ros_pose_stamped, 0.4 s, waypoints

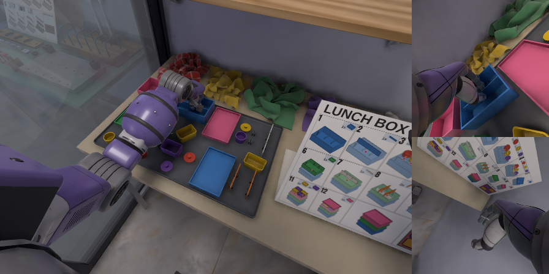R 261 -273 281, -79 -25 -55, 60 -48 -64, 46, tips 15 16 124, 21 78 125, 4 78 125, -12 79 122. L 602 286 39, 10 19 -98, -99 10 -8, 0, tips 16 -39 124, 24 -53 125, 6 -52 126, -10 -43 56. Base. Head 24 54. Camera 135 30 566, 54 24 -81, 41 -91 0
right_pose: {position: {x: 0.2605, y: -0.2726, z: 0.2813}, orientation: {x: -0.730, y: -0.494, z: 0.453, w: 0.132}}
right_gripper: {position: 0.0463}
right_thumb: {thumb_x: 0.0151, thumb_y: 0.0164, thumb_z: 0.1238}
right_index: {index_x: 0.0210, index_y: 0.0776, index_z: 0.1254}
right_middle: {middle_x: 0.0041, middle_y: 0.0777, middle_z: 0.1250}
right_ring: {ring_x: -0.0124, ring_y: 0.0786, ring_z: 0.1218}
left_pose: {position: {x: 0.6022, y: 0.2858, z: 0.0387}, orientation: {x: -0.670, y: 0.734, z: 0.040, w: 0.101}}
left_gripper: {position: 0.0000}
left_thumb: {thumb_x: 0.0157, thumb_y: -0.0389, thumb_z: 0.1241}
left_index: {index_x: 0.0237, index_y: -0.0533, index_z: 0.1253}
left_middle: {middle_x: 0.0063, middle_y: -0.0521, middle_z: 0.1257}
left_ring: {ring_x: -0.0101, ring_y: -0.0427, ring_z: 0.0557}
base: {forward: 0.0000, left: 0.0000, turn_left: 0.000}
head: {pan: 0.419, tilt: 0.943}

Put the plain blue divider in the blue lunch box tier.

right_pose: {position: {x: 0.2607, y: -0.2727, z: 0.2812}, orientation: {x: -0.730, y: -0.494, z: 0.453, w: 0.132}}
right_gripper: {position: 0.0461}
right_thumb: {thumb_x: 0.0150, thumb_y: 0.0167, thumb_z: 0.1243}
right_index: {index_x: 0.0209, index_y: 0.0778, index_z: 0.1254}
right_middle: {middle_x: 0.0040, middle_y: 0.0776, middle_z: 0.1251}
right_ring: {ring_x: -0.0125, ring_y: 0.0787, ring_z: 0.1217}
left_pose: {position: {x: 0.6021, y: 0.2861, z: 0.0373}, orientation: {x: -0.670, y: 0.734, z: 0.041, w: 0.101}}
left_gripper: {position: 0.0056}
left_thumb: {thumb_x: 0.0158, thumb_y: -0.0360, thumb_z: 0.1241}
left_index: {index_x: 0.0238, index_y: -0.0566, index_z: 0.1253}
left_middle: {middle_x: 0.0064, middle_y: -0.0563, middle_z: 0.1257}
left_ring: {ring_x: -0.0101, ring_y: -0.0423, ring_z: 0.0561}
base: {forward: -0.0001, left: 0.0003, turn_left: 0.000}
head: {pan: 0.419, tilt: 0.942}
